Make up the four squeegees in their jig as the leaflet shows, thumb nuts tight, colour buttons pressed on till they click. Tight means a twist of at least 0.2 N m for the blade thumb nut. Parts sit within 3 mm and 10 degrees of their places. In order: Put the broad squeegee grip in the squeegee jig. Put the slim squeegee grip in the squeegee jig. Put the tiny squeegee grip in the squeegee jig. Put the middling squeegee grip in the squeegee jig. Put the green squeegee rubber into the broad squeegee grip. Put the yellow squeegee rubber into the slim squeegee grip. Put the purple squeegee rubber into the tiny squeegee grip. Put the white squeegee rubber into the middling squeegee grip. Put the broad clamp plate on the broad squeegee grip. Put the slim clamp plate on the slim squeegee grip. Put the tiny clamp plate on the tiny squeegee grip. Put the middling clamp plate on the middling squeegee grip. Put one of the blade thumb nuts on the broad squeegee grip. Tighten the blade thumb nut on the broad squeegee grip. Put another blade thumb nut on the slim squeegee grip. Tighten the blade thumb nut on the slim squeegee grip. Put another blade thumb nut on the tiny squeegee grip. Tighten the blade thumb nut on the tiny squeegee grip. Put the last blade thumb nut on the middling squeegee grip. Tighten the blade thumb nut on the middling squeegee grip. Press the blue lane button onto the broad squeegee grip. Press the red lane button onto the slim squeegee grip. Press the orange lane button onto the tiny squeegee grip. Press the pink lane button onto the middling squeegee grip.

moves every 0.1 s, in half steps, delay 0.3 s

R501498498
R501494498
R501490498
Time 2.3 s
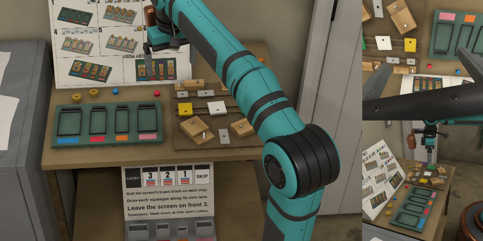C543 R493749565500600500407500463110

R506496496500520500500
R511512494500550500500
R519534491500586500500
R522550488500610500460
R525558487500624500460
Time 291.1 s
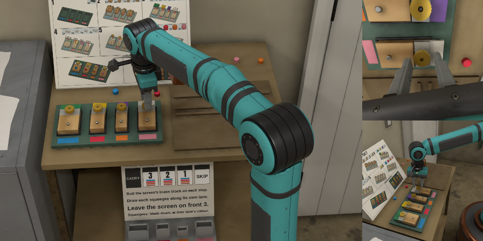C543 R474790575500600500473500596034

R477494525500380500500
R477498525500380500500
R477500525499380502500
R477500525499380502500
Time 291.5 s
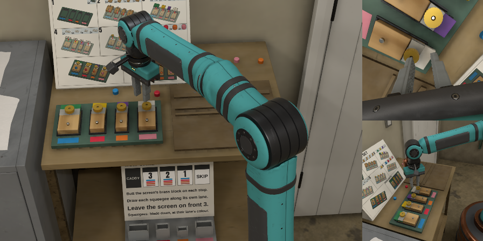C543 R470786579501600500422500563026

R476502527499380502500
R476502527502380501500
R477504525502380501500
R477504525502380501500
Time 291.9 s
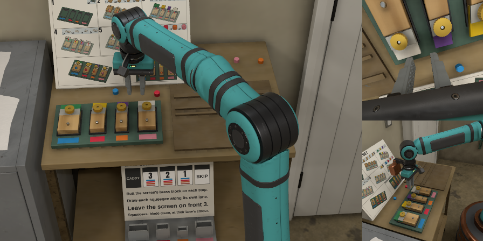C543 R466787583501600500400500494026

R477504525499380502500
R476504527500380500500
R476506527500380500500
R476506527500380500500
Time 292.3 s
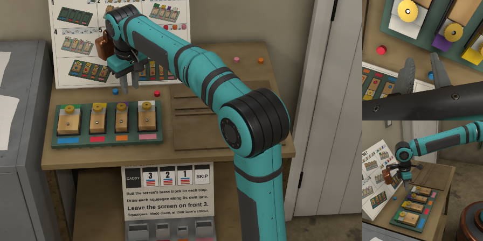C543 R461787588500600500430501429026

R477508525500380500500
R476510527500380500500
R476510527500380500500
R478514526500380500500
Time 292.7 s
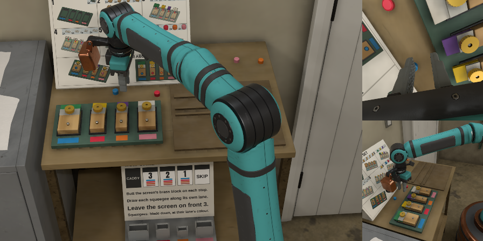C543 R457789592500600501486501401026

R478516526500382500500
R480518522500398500500
R484520517500420500500
R492516510500452500500
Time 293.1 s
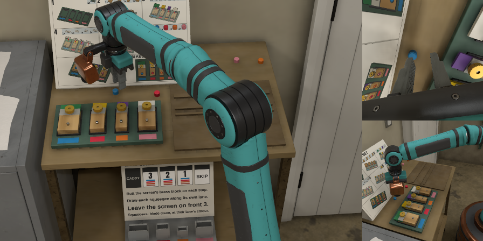C543 R452791598500600501563500423026

hold
R501498498500494500500
hold
hold
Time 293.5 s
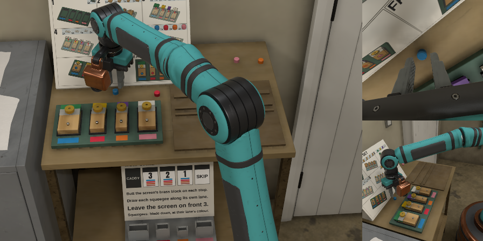C543 R449795601500600500594500466026

R503510499
R501520498
R501528498
R500528500
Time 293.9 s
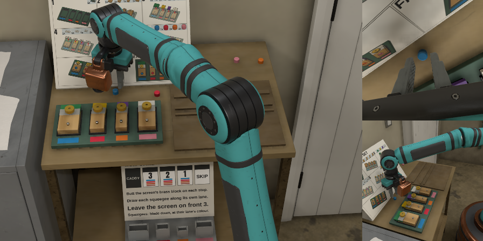C543 R449795601500600500595500468026

R503522499
R503514499
hold
hold
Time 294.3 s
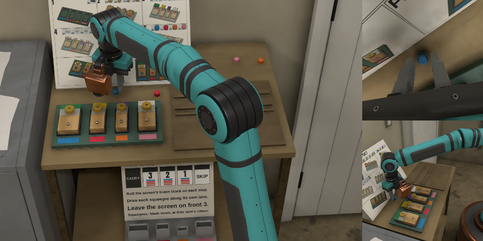C543 R449799601500600500595500468026

hold
R503498499500500500474
hold
hold
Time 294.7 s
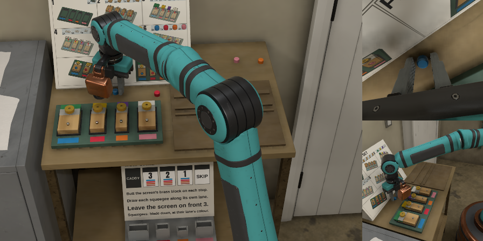C543 R449802601500600500595500468026

hold
R500498500
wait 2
R503494499
R502486496500502500500
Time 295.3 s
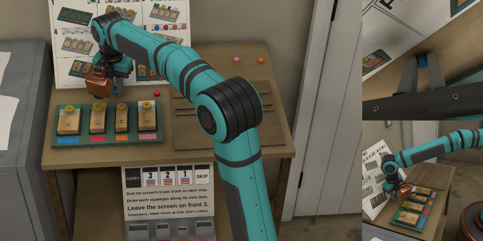C543 R449802601500600500595500468017

R496466488500516500500
R487450475500536500500
R474440454500566500500
R463442439500592500500
R455450427499610502500
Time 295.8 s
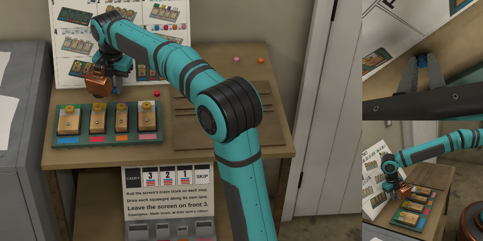C543 R449801601500600500595500467017

R452458423499616502500
R453466422499616502500
R453472422500616500500
R453476422502616501500
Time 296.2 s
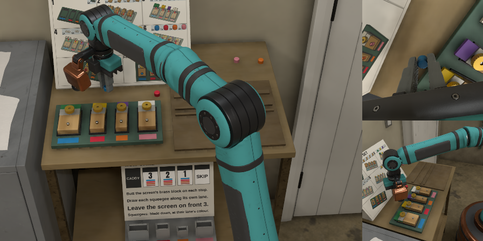C543 R443790592501600500567500426017

R452484423500618500500
R454488424499618502500
R454494424499618502500
R454502424501616503500
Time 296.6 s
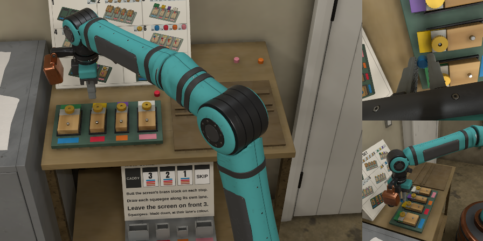C543 R434785578501600500502500400017

R455512427502610501500
R466524442500588500500
R476532459500560500500
R491524481499530502500
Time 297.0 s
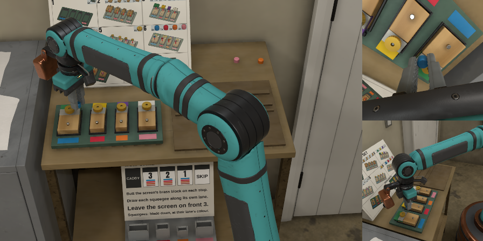C543 R426784567500600500443500418017

R498512490499512502500
hold
hold
hold
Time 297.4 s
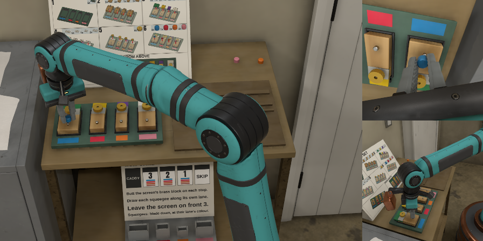C543 R420790557500600500410500457017

hold
R500498500
R500502500
R500506500
R503510499
R503510499
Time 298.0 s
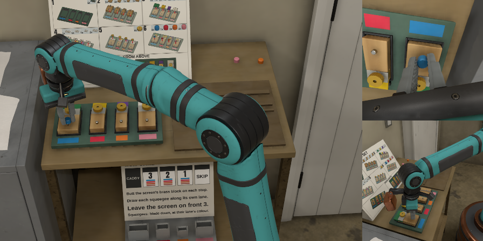C543 R420790557500600500409500458017

R503512499
R503512499
R503508499
hold
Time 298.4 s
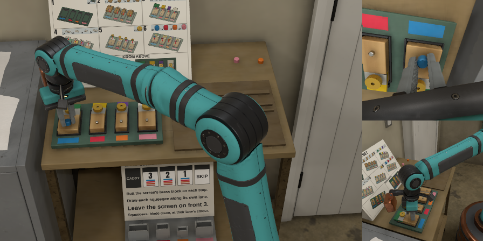C543 R420792557500600500409500458017

hold
R502504501
R502500501
R502496501
R502492501
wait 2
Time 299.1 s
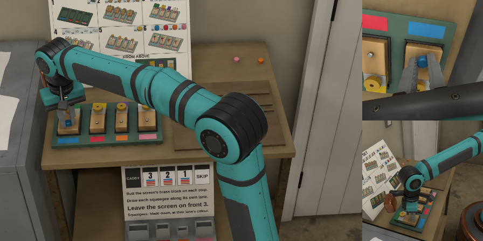C543 R420793557500600500409500458017

R503494499
hold
hold
hold
hold
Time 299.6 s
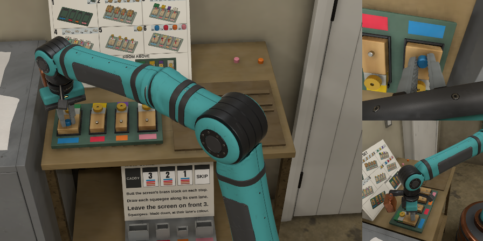C543 R420792557500600500409500458017

R503494499
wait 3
R503500499
R503504499500498500500
hold
hold
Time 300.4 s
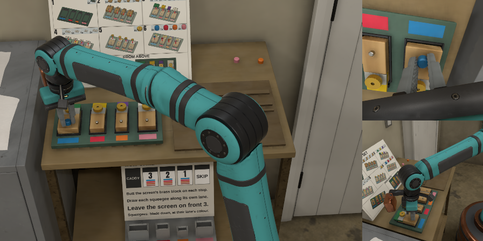C543 R420792557500600500409500458017

R503498499
hold
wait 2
R503498499
hold
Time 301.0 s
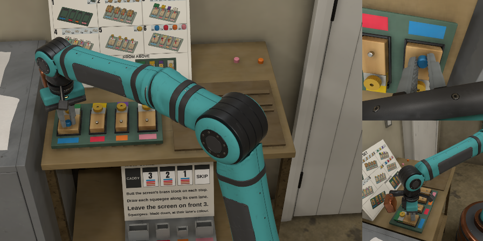C543 R420793557500600500410500457017

R503500499
hold
hold
R503500499500500500515
R503500499500500500509
hold
R503496499
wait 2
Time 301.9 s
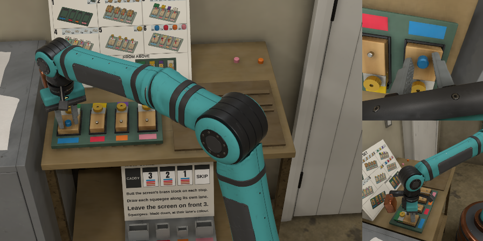C543 R420793557500600500410500457026

R503480499
R506462502500498500500
R524450515500490500500
R550452532500480500500
R582464552500466500500
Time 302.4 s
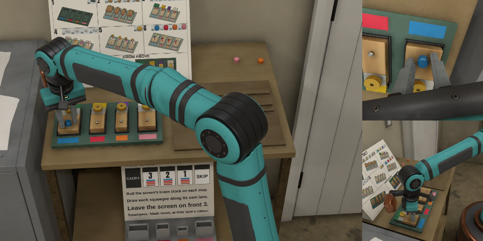C543 R420792557500600500410500457026

R606476568500456500500
R617490577500450500500
R620500581500448500500
R620506581500448500500
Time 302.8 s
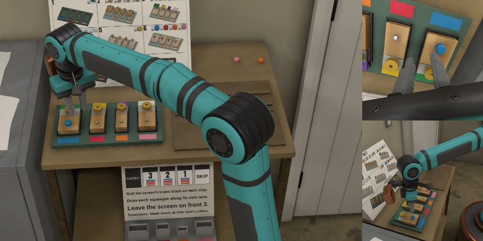C543 R429784563500600500416500445026

R623508580503450499500
R623512580503450499500
R621518579503450499500
R619526578501450498500
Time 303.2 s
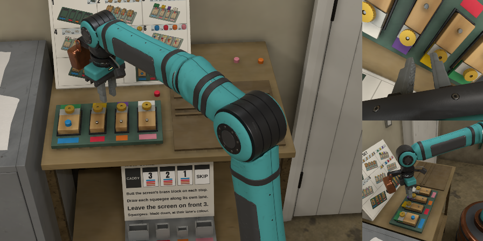C543 R449785577500600499438499422026

R612534575501452498500
R590538559501462498500
R564540540500474500500
R534528518500486500500
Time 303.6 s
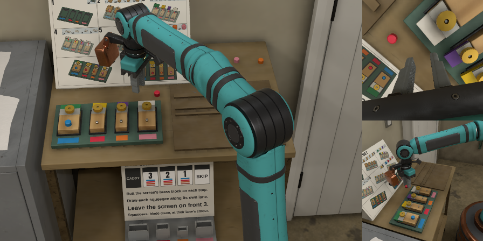C543 R470788591500600500464500407026

hold
R504500502
hold
hold
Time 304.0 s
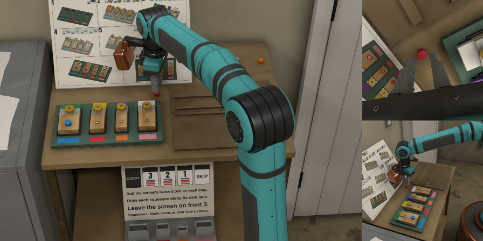C543 R481795598500600500479499402026

hold
hold
R499498497
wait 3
R501508498
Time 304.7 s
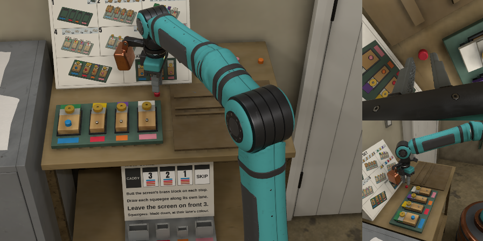C543 R481795599500600500479500402026

R501520498
R501528498
R500528500
R501522498
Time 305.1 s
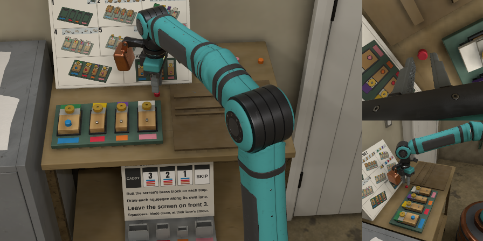C543 R481796599500600500479500402026

R501514498
R503506499
hold
hold
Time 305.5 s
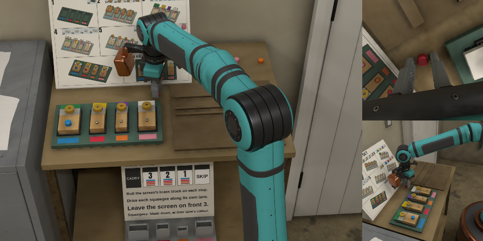C543 R480801599500600500479500402026

hold
R501498498500500500474
hold
hold
hold
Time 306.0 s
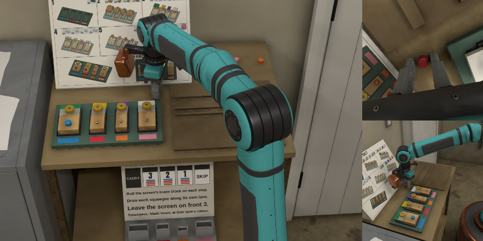C543 R481802599500600500479500402026

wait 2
R501492498
R499484497
R490464487502508501500
R476446475502518501500
R450432449500536500500
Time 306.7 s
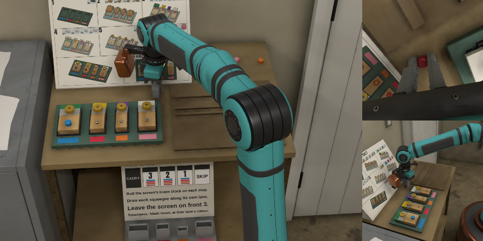C543 R481802599500600500479500402017

R425432425500552500500
R407440407500566500500
R400452397500572500500
R396464396499574502500
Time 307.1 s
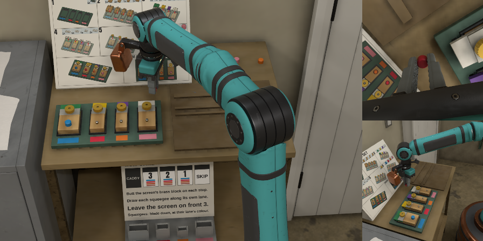C543 R477794595500600500470500405017

R396476396499574502500
R396492396499574502500
R401508400499572502500
R423526420499556502500
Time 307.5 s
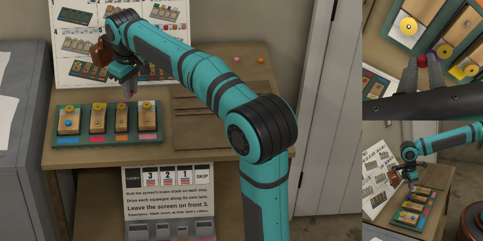C543 R462786581501600501438501421017

R453534448499536502500
R480530476497518501500
hold
R501502498500502500500
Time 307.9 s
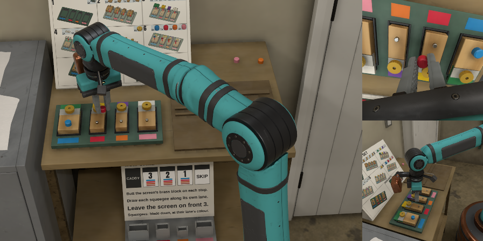C543 R443786561500600501409501459017

hold
hold
R503500499
R503504499
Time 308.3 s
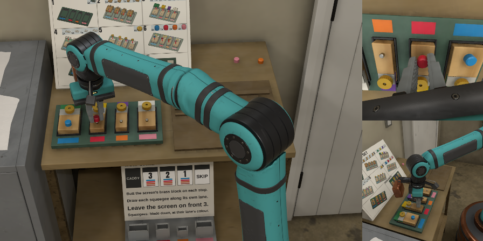C543 R440790558500600500406500467017

R503508499
R503510499
R503512499
R503512499
